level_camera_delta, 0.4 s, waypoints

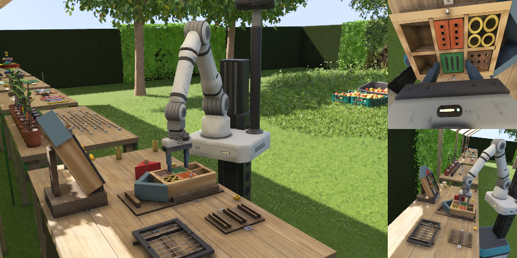R -75 502 1359, 1 100 0, -86 1 -51, 63. Base. Camera 594, -1 25 97, 100 2 0

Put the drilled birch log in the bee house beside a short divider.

R498496500501500500503 B500500500
